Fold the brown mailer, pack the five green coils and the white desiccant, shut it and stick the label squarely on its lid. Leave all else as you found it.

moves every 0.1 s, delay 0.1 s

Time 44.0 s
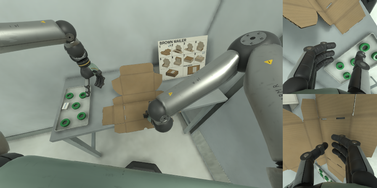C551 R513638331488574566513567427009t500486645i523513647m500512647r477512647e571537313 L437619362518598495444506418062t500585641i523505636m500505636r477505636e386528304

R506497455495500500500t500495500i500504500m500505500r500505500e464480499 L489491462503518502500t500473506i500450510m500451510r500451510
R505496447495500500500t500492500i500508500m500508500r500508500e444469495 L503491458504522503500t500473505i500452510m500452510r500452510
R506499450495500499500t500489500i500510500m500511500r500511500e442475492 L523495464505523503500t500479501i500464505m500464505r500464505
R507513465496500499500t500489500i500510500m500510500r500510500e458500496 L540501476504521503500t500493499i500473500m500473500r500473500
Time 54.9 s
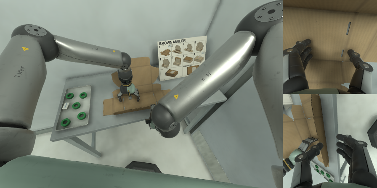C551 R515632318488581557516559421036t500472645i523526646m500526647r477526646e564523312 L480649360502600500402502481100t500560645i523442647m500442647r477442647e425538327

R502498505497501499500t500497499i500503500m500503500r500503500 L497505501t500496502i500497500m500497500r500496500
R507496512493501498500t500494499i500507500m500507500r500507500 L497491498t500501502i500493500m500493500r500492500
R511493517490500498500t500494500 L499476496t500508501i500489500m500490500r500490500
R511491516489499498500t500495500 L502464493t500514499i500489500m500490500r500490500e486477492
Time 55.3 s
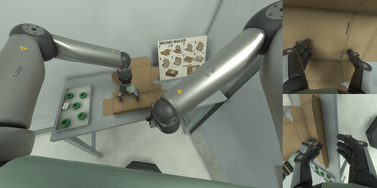C552 R517631321491585552516552416043t500469645i523530647m500530647r477530646e577521308 L480646359503600500402503481103t500558647i523438647m500437647r477437647e421535324

R511491515488500498500 L501461489501504499500t500514499i500492500m500490500r500491500
R511492515488500498500 L498464486500510500500t500511498i500494500m500494500r500494500
R511493517488500498500 L494472485500517500500
R511493518489500498500 L491483483500524501500
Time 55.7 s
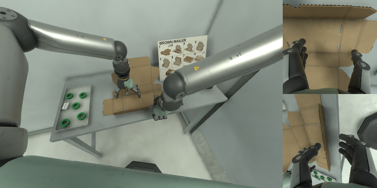C551 R522628328493593536518536409050t500466645i523533647m500533647r477533646e588519304 L479630355505600501400505492126t500573646i523427647m500426647r477426646e416525321

R511493518489500498500 L490488480500529502500
R511493517489500498500 L490490479500530502500e494487493
R511493517488500498500 L489491479500530502500e494485492
R511493517488500498500 L489491479500530502500
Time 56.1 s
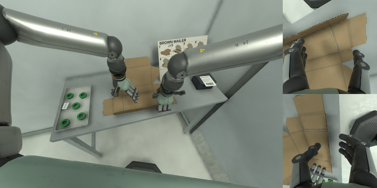C551 R527625336496598519519519404050t500465645i523533647m500533647r477533646e591518302 L475625346503600500406503535126t500575645i523426647m500426647r477426647e412518316

R511493517489500498500 L490491479500529502500
R511493517489500498500 L490491479500529502500
R509495513492500498500 L492493484500522501500
R504497505496500499500 L496497492499510501500
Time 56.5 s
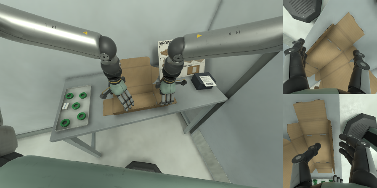C551 R531622344499600502520502402050t500465645i523533646m500533647r477533646e587518304 L470622337500600501430500572126t500576645i523426647m500426647r477426647e408514313

R501499500
L501499499500500500500
L501499499
hold
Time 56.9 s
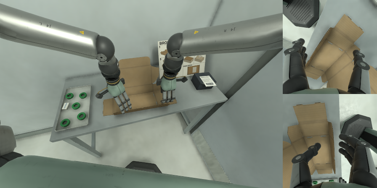C551 R532622344500600499520499402050t500465645i523533646m500533647r477533646e587518304 L469621336500600500434500575126t500576645i523426647m500426647r477426647e408514313

hold
hold
R501499498 L500500500
R501498497 L500500501
hold
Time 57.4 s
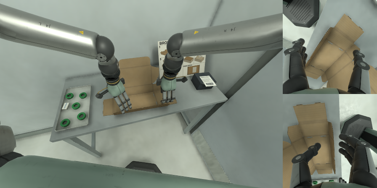C551 R532622344500600500520500402050t500465645i523533646m500533647r477533646e587518304 L469621337500600500434500575126t500576645i523426647m500426647r477426647e408514313

hold
R501500499
B500500501
B501496508
B503490523
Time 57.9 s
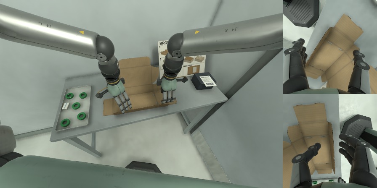C551 R532621344500600500520500402050t500465645i523533646m500533647r477533646e588518303 L469621337500600500434500575126t500576645i523426647m500426647r477426647e409514314

B506483539
B508476552
B509472562
B510471566
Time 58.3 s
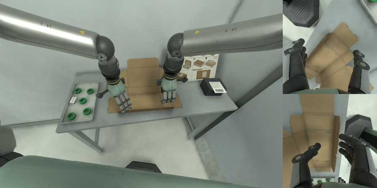C551 R532622344500600500520500402050t500465645i523533646m500533647r477533646e588518304 L469621337500600500434500575126t500576645i523426647m500426647r477426647e408514313

B510471565
B509474559
B507479549
B505486533
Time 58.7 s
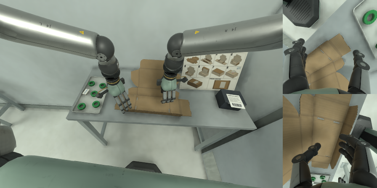C551 R532622344500600499520499402050t500465645i523533646m500533647r477533646e587518304 L469621337500600500434500575126t500576645i523426647m500426647r477426647e407514313

B502493517
hold
hold
hold
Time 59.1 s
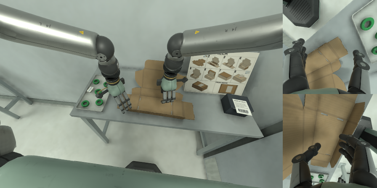C551 R532622344500600500520500402050t500465645i523533646m500533647r477533646e587518304 L469621337500600500434500575126t500576645i523426647m500426647r477426647e408514313

hold
hold
hold
hold
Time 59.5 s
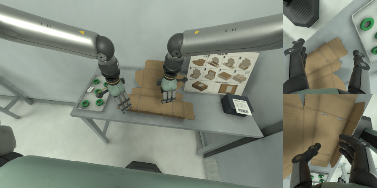C551 R532622344500600500520500402050t500465645i523533646m500533647r477533646e587518304 L469621337500600500434500575126t500576645i523426647m500426647r477426647e408514313

hold
R505505501500512502500 L502502501500505498500
R510513503500523503500 L505505504500511497500
R511523503501524503500 L506507505501513497500e497512504
R509530502501520503500 L506507505501512496500e494516504
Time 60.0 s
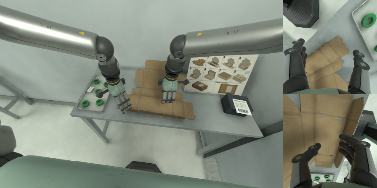C551 R535626345497600500498500400050t500465645i523533646m500533647r477533646e592524304 L471623338503600500442502582126t500576645i523426647m500426647r477426647e407517314

R505535500500512502500 L504506504501512496500e494513503
R502536499 L505506504501513496500
R500533499 L505506504500513496500
R500528499 L504506504500512496500
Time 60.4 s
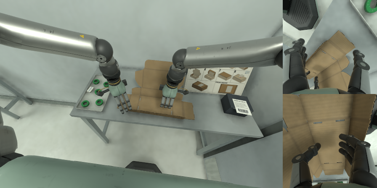C551 R536641346495600500483499401050t500465645i523533646m500533647r477533646e593534307 L473626341509600500459504591126t500576645i523426647m500426647r477426647e405521314

R500522498 L505506504501512496500
R500515499 L505506504501512497500
R501512499 L506506505501513496500
R501515499 L505506504500512496500
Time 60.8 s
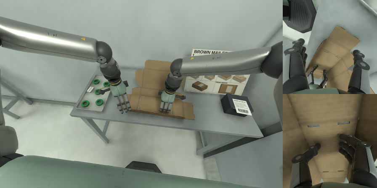C551 R536649346495600500483499401050t500465645i523533645m500533646r477533646e592538308 L475629343514599498477505597126t500576645i523426647m500426647r477426647e405523316

R501515499501500500500 L503504503500507498500
R501515499i500500502
L501501502
Ri500499503
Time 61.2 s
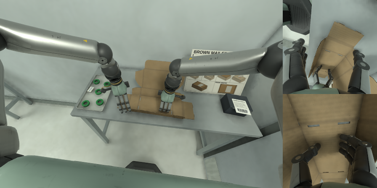C551 R536649347496600500483500401050t500466644i523534645m500534646r477533646e591539310 L476631345517599497486505599126t500576645i523426647m500426647r477426647e405525317

L501502501
Rt500499501m500499501 L501513501e499514504
Ri500499504m500499502 L500526502e500524507
L500530506
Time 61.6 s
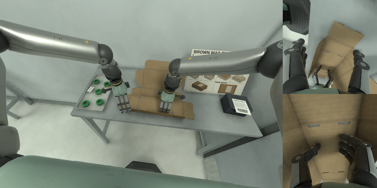C551 R536649347496600500483499401050t500466644i523534645m500533646r477533646e591539310 L476635345517599497486505599126t500576645i523426647m500426647r477426647e405530319

L502526510
Rt500499501 L504516518
Ri500499503 L505504525
L506499529
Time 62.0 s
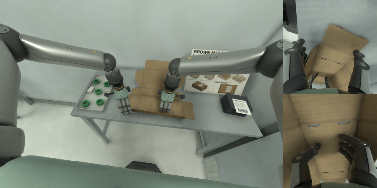C551 R536649347497600499483499401050t500466645i523533646m500533647r477533646e590539310 L478644353517598497486505599126t500576645i523426647m500426647r477424646e410535322

L506500529500501500500
L508500527501503500500
Rt500499501 L510498524502506500500r500504502
L512497516503511500500r500508503
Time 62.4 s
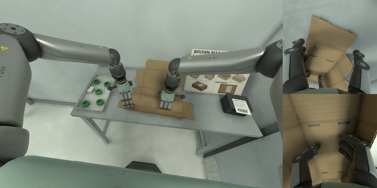C551 R536649347497600499482499402049t500465645i523533646m500532647r477532646e590539310 L480644363517598497490505599126t500576645i523426647m500426647r477420644e417536325

L514497506503516500500r500509504
R501516497 L515497502503518499500r500509504
Rm500502500 L514498501503517499500r500509504e510502503
Ri500501503m500503500 L509499501502510500500r500507503e506503502
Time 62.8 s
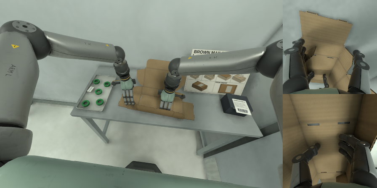C551 R536649347497600500482499402049t500464646i523532646m500531647r477532646e590539310 L485643365517598497516501599126t500576645i523426647m500426647r477425646e422536326

Rt500501500
Rm500503500
Ri500502503m500503500
L501500499i500502500m500502500r500503501
